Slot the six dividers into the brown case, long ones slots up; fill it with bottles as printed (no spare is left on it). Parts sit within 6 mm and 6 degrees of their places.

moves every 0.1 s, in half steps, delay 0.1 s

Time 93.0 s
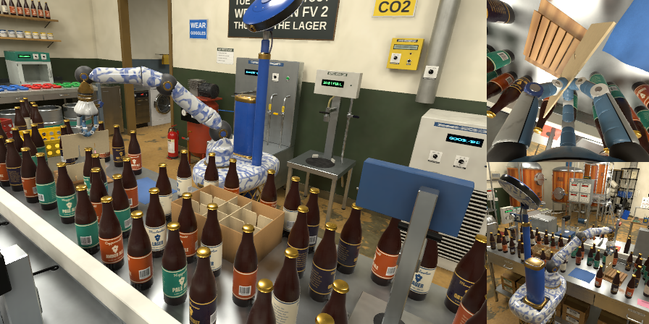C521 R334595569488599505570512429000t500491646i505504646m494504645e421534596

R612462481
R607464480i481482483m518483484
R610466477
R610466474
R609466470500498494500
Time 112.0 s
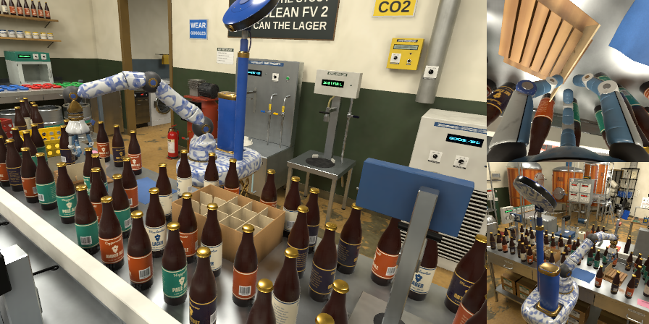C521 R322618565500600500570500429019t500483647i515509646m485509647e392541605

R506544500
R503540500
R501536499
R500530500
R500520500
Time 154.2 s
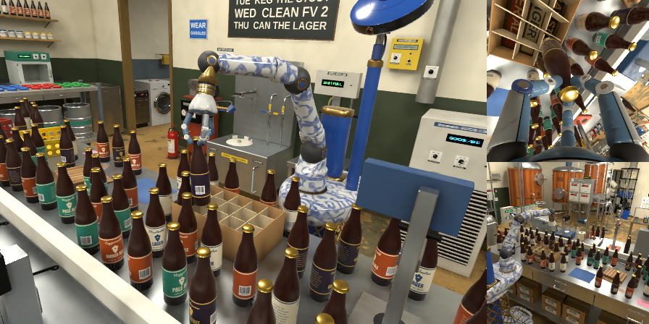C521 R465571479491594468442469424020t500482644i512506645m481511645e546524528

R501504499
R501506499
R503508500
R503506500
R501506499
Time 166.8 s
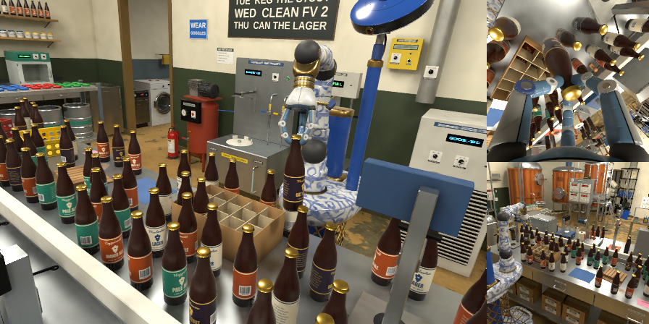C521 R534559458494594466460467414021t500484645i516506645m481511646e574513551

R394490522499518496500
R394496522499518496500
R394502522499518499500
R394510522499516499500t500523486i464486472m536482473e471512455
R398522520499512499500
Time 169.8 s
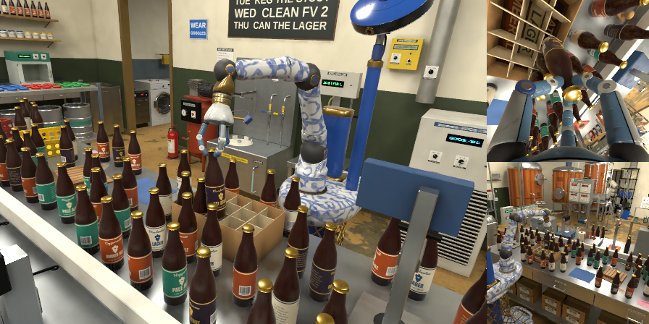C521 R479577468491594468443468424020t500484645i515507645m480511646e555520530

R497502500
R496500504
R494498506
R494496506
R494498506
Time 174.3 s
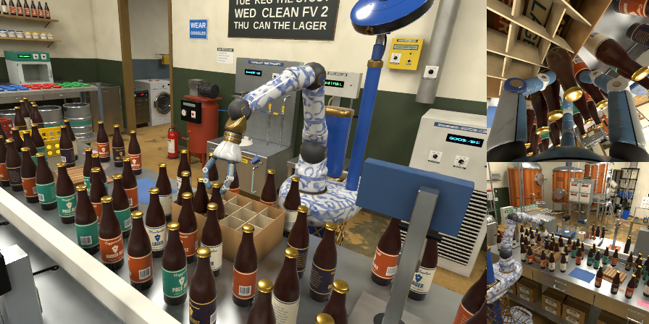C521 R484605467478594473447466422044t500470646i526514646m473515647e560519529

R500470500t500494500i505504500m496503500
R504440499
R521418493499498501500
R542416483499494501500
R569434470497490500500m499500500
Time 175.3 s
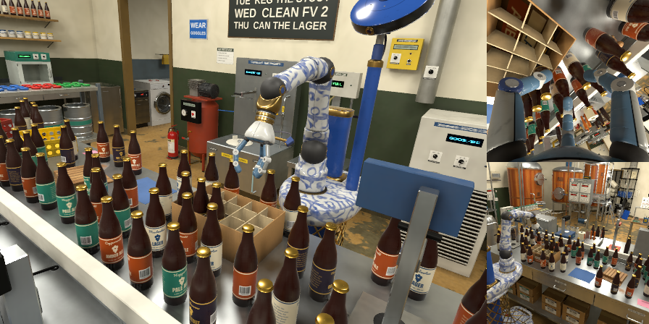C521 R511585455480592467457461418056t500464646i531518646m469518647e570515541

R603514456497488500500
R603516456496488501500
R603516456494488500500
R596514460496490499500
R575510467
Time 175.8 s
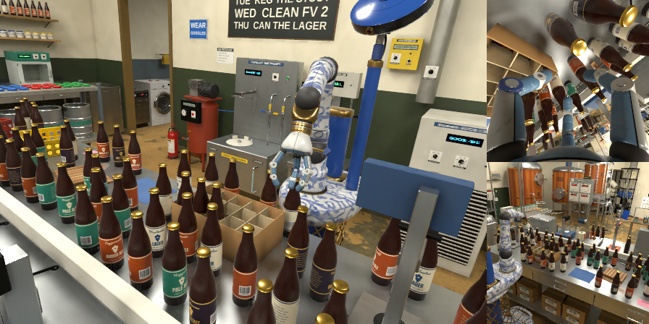C521 R538589443483591461466458416056t500464646i531518646m469518647e574514543

R555508476499496499500
R528504489
R510502496
hold
hold
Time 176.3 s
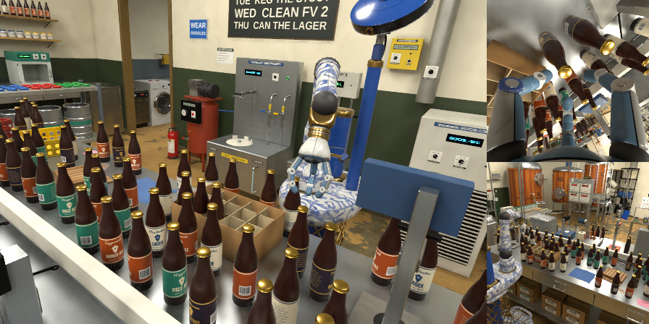C521 R548591438485591461468458415056t500464646i531518646m469518647e575514541

R497518492t500502500i498499500m502499500
R494538483t500504500i497498500m504497500
R494552483t500504500i497498500
R496552490t500504500i497498500m504498500
R499548499t500504500i497498500m505498500e507504479
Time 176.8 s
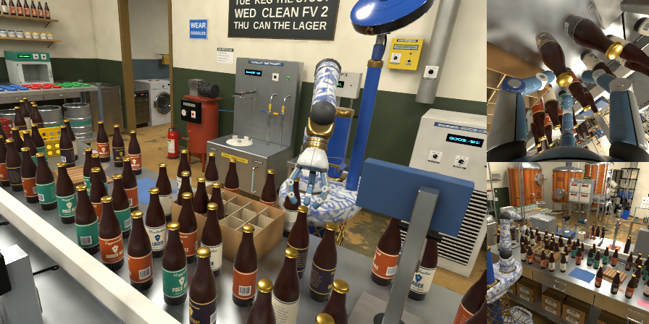C521 R547599435485591461468458415048t500468646i528517646m472515647e575515536

R500540500t500504500i497498500m504498500
R500524500t500504500i497498500m504497500
Rt500504500i497498500m504497500
Rt500504500i497498500m504498500
Rt500504500i497498500m505498500
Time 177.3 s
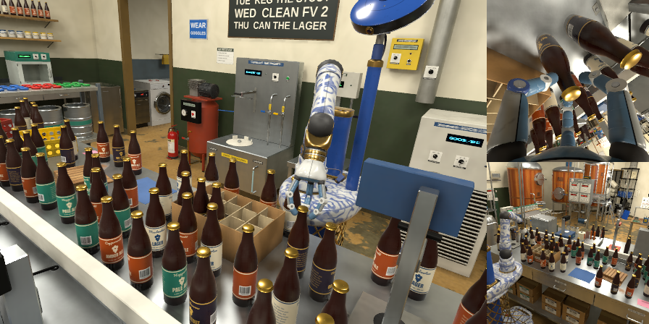C521 R546606435485591460468458415036t500475646i524514646m478512647e576516532

Rt500504501i497498501m501500500
Rt500499500i497498500
Ri496498500
Ri495497500
hold
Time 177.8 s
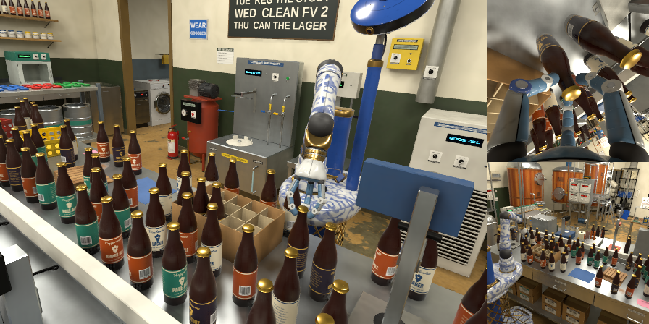C521 R546606435485591460468458415031t500475647i519511647m479512647e576516533

Ri496498500
Ri495497500
Rt500506498i492495496m509495496
Rt500517493i479488487m523487488
Rt500525487i470483476m532482478
Rt500520490i475486482m527485483
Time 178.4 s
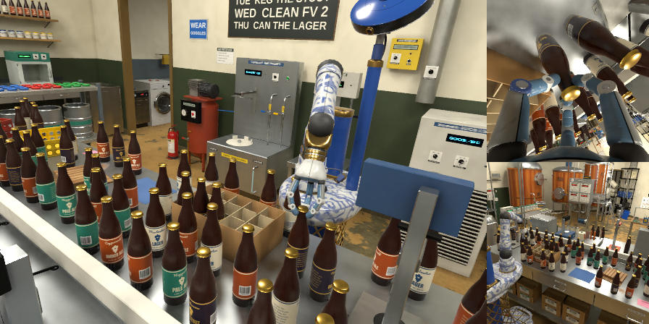C521 R546606435485591460468458415024t500478646i515508646m481510646e576516533

Rt500518491
hold
hold
R500492500506500497500
R499486499510500496500
R499476496510500496500t500519491i473488482m528485482
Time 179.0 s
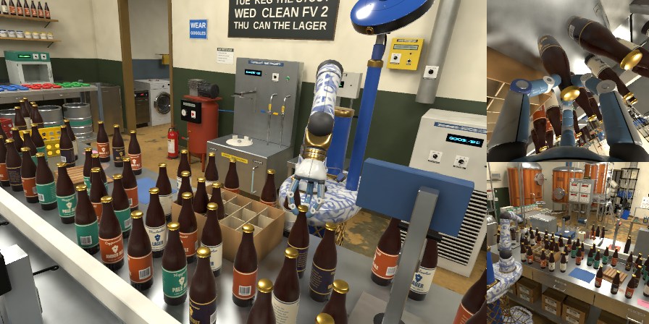C521 R547605436486592463467461414022t500479645i514505645m481510646e576516532

R501464499508500497500t500521489i470489479m531483478
R501438501t500523487i467489476m534480474
R497410503501502499500t500524486i466489474m535479472
R486390509500504497500t500523487m534478472
R470386516500506497500i465489474
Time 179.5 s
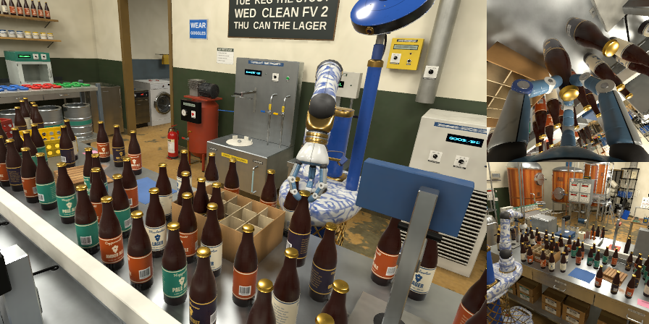C521 R546588436488594468465466413020t500482644i514504645m482512646e575516534

R449398523499510496500i465490474
R431410530499512496500
R417426536497514494500
R408438541497514494500
R403452544497514494500i465491474m535477471
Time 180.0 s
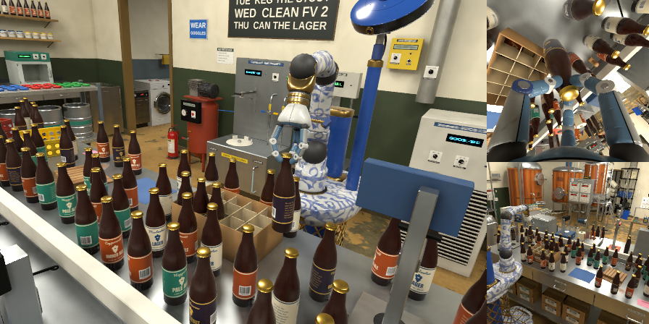C521 R527566444490594468455467417020t500482644i514504645m482512646e571515536

R401462546499514496500
R398478546499514496500
R397492547497514494500i464492474
R407518543499512496500
R421538534500508497500
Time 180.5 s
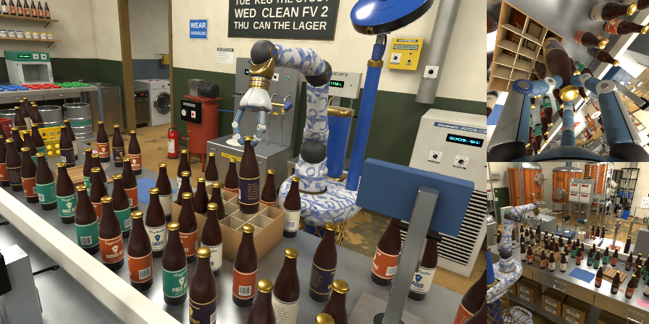C521 R501563456490594467444468424020t500482644i513505645m481511646e564517533

R448544524
R470536516
R490520507499500501500t500521488i464493474m534477471
hold
hold
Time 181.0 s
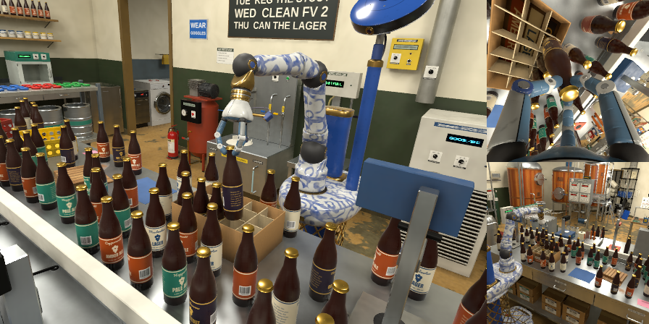C521 R493572459490594468442468425020t500482644i513506645m481511646e562518532

hold
hold
hold
R500500503
R499504504
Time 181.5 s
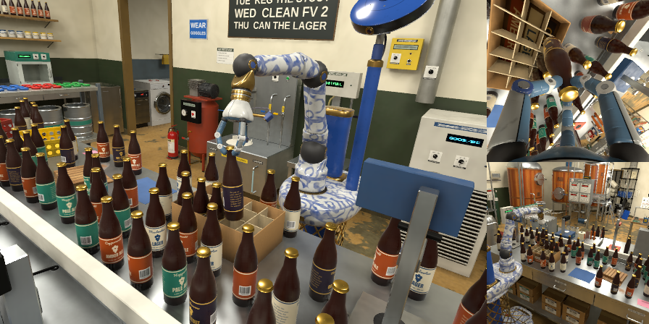C521 R493571459490594468442468425020t500482644i512506645m480510646e562518532

R499506504
R500506506t500520489i465493475m536478471
R500508506
R500508506
R499506504
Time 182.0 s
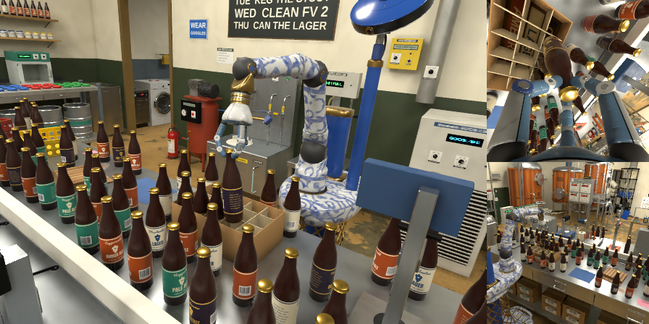C521 R493574460490594468442468425020t500482644i512506645m480510646e562517533

R500506503i465493475m537479470
R500504500
R499502496
R497498494
R496498496
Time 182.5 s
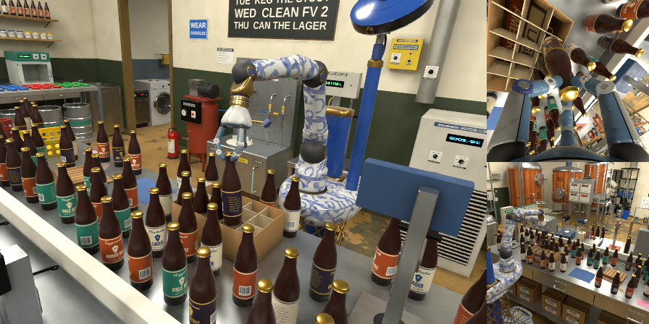C521 R492576459490594468442468425020t500482644i512507645m480510646e562518532

R496500499t500519490i465494475
R497502503
R496500504
R494498506
R496498504
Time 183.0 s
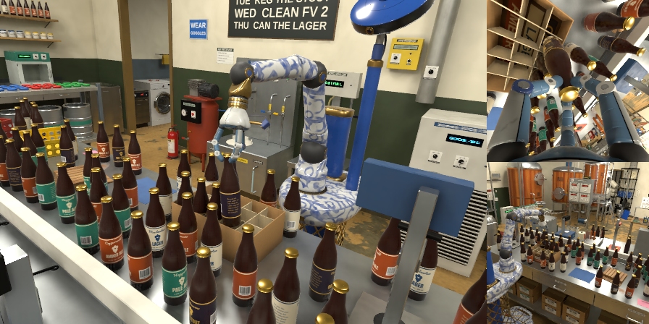C521 R491577460490594468442468425020t500482644i512507645m480511646e561518531

R499502504
R500504503t500518491m538479469
R500506503
hold
hold
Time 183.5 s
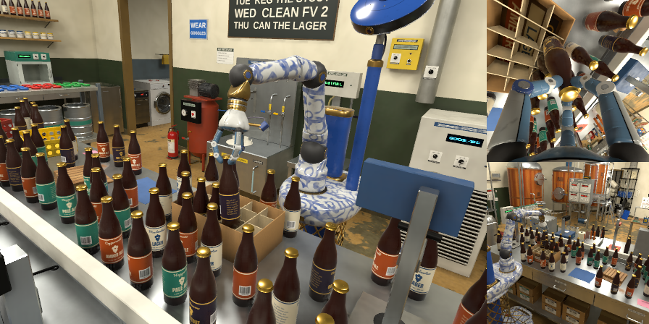C521 R491579460490594468442468425020t500482644i512507645m480511646e561518531

hold
R508502494503500506500
R517506489507500510500
R523508486510500513500t500517491i464495475m538479468
R521508487510500513500
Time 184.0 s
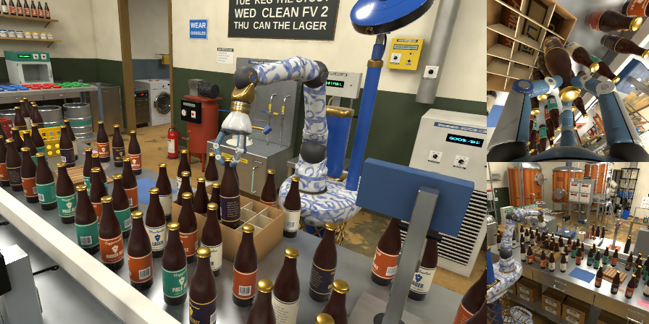C521 R493581459486595471444468424020t500482644i512507645m480511646e562518531

R520512489509500511500
R517518491509500511500
R511536494
R506554497
R501566499i466494476m540481468
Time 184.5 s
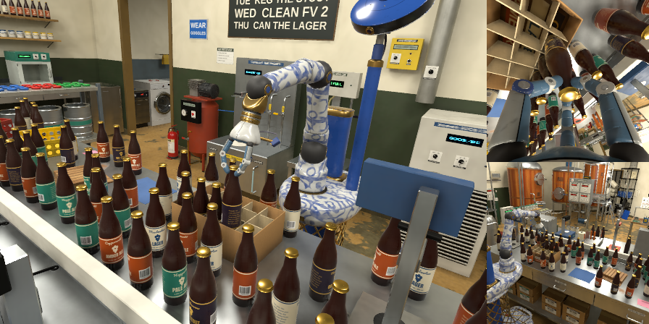C521 R497588456478595477447469421020t500482644i511508645m479510646e565518530

R501564501
R501552501
R501538501
R501526501e504504487
R501518501e504504490
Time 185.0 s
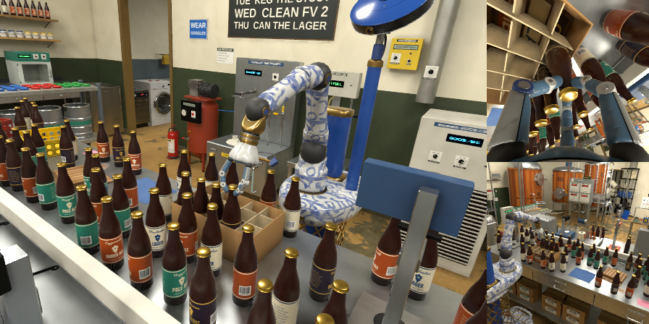C521 R497603456478595477446469421020t500482644i511508645m479510646e565519526

R501508501t500516492m541482467
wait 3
R500498500
R500500500
hold
Rt499515493i466493477
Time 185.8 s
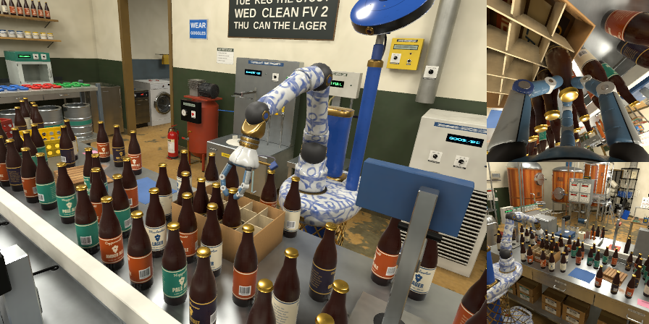C521 R497605456478595477447469421020t500482644i511508645m479511646e565519526

hold
hold
R500496500t499515492m541482466
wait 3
R500500500t499513494i469490478m537481472
Rt500506498i486495493m520492490
Rt500499500i500500501m501500500
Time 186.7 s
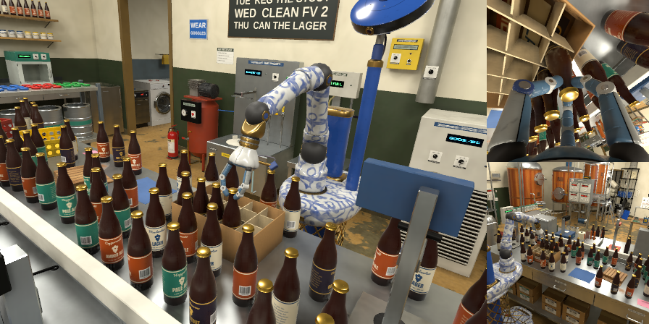C521 R497605456478595477446469421020t500482644i512508645m480511646e565519526

R500500503i500501500m499500500
Rt500499500i501501500m499500500
Rt500498500i501501499m499500499
Rt500496500i502502499m498501499
R500500500t500490501i512507500m494504499
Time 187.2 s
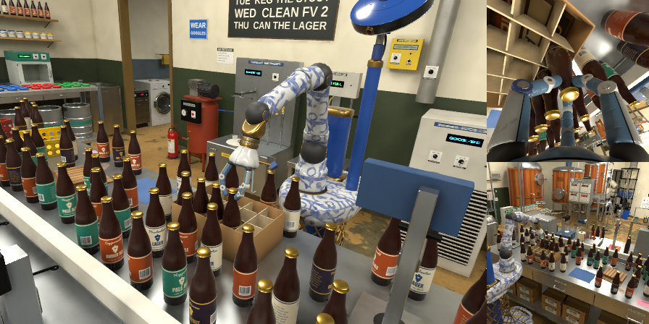C521 R497605456478595477447469421026t500480645i514509646m477513647e565519526

Ri514508500m496503500
Rt500495501i510505501m498501500
Rt500498501i503501501m501500501
hold
Rm501500500
Rt500499500
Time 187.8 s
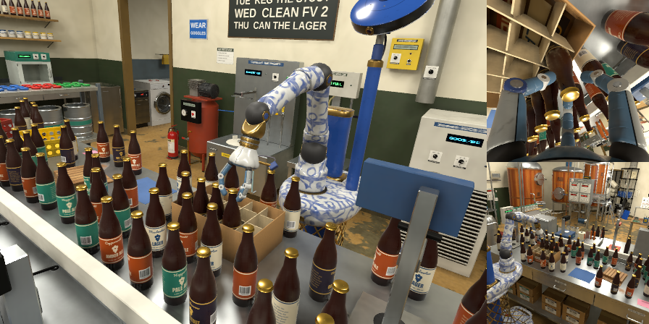C521 R497605456478595477447469421044t500470646i526515647m474515647e565519526

hold
Rt500499500i501500500m499500500
R500488500t500495500i505503500m495503500
R500472500t500495500
R501452501
R504436499
R513438493500498500500
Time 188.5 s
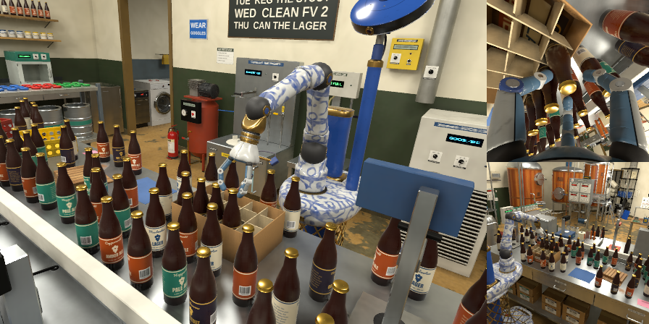C521 R497599456478595477446469422055t500465646i531518647m469518647e565519528

R523450486500496500500
R521468487500496500500
R511486494
hold
hold
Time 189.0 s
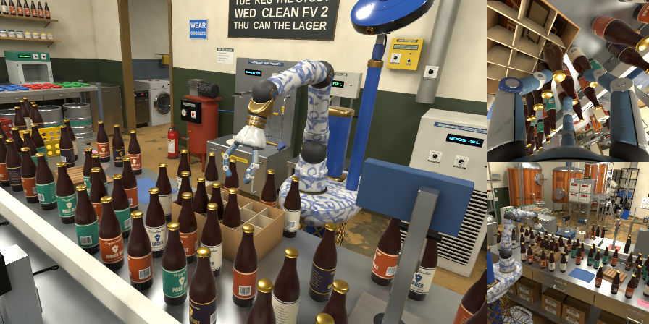C521 R501588454478595477448469420056t500464646i531518647m469518647e567517530

hold
hold
R506502494500498500500
R525504474499492501500
R558508445499482501500
R596512415496474501500e504504487
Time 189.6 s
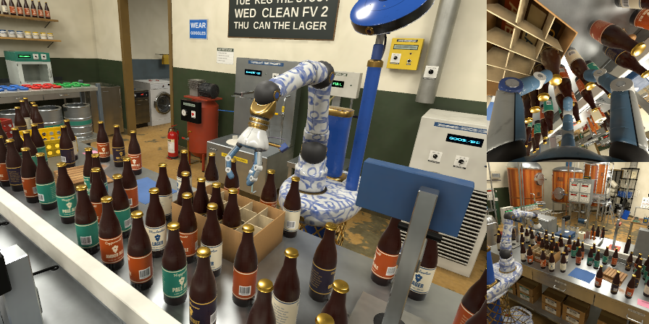C521 R504589450479595475452468419056t500464646i531518647m469518647e567518530

R628512399493466501500e503504489
R655508395490462501500e504504487
R671504402489460500500e508504486
R666500420489462497500e508504489
R647494443489468494500e507502493
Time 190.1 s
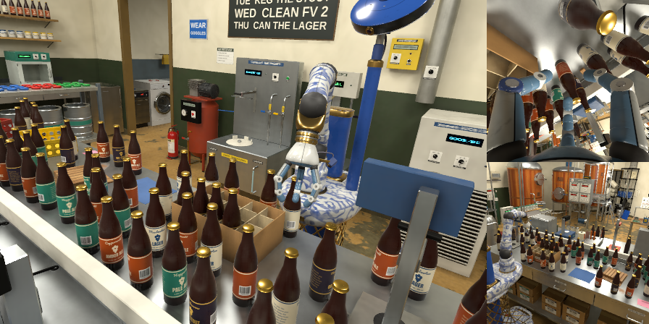C521 R542592424488593464479462410056t500464646i531518647m469518647e569519525

R610492463490476496500e504500496
R564494481493486496500
R523498494
hold
hold
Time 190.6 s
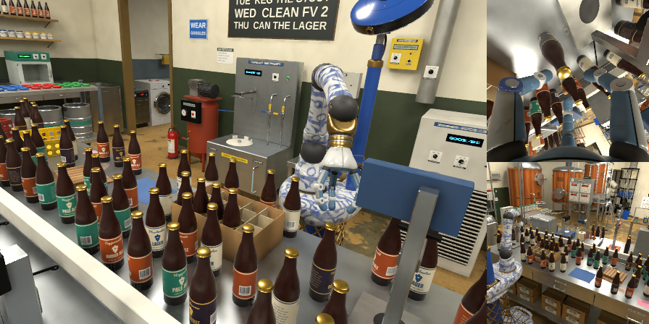C521 R561591417496591458491458410056t500464646i531518647m469518647e570519524

R497520492t500504500i496497500m504498500
R496540484i495497500m504497500
R497552486t500504500m504497500
R499552493t500504500i495497500m504497500
R499548499t500504500i495497500m504498500
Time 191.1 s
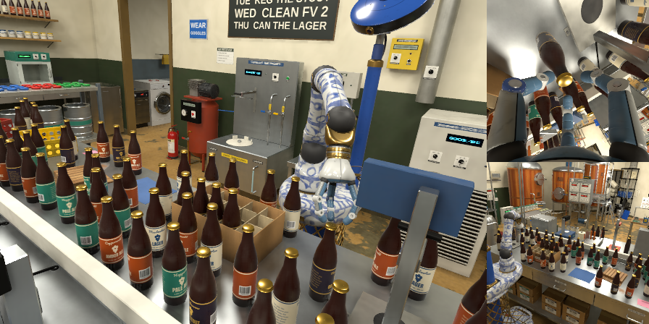C521 R561600415496591458491458410044t500470646i526515647m473515647e569521520

R499540499t500504500i495497500m505498500
R500524500t500504500i495497500m505498500
Rt500504500i495497500m504497500
Rt500504500i495497500m502499500
Rt500504501i495497500m499500500
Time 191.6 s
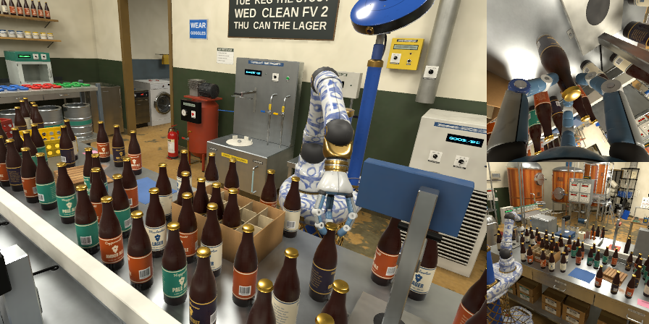C521 R561606415496591458491458410031t500476646i518511647m478513647e569522518

Rt500504501i495497500m499500500
Rt500502500i499499500
Rt500511495i486492492m516490493
R499500499t500522488i473484480m530483482
Rt500529482i465479470m537479472
Rt500523487i470484478m531483480
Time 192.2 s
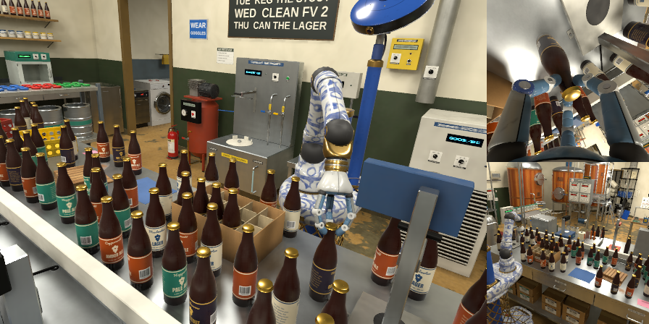C521 R561606415496591458491458410023t500481645i515507646m480511646e569522518

Rt500518490i473487482m527486484
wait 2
R500492500506500500500
R499486499511500500500
R500478497513500499500t500519490i471487481m529486482
R500466500510500499500t500522488i468486477m532485479
